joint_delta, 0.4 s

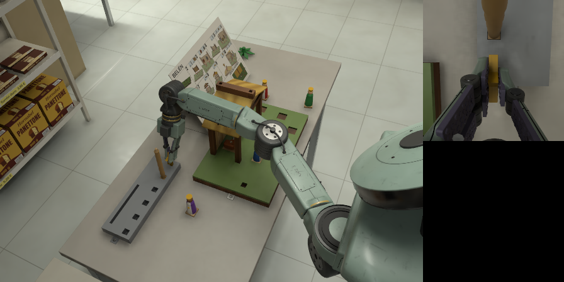R joints 47 97 -88 47 -66 96 92, 850 -187 79, -1 34 -94, 100 2 0, 9. Torso joints 603. Base. Camera 247 509 1142, 35 -57 -74, -89 -45 -7

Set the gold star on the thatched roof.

R494525510486511526503491 B500500500
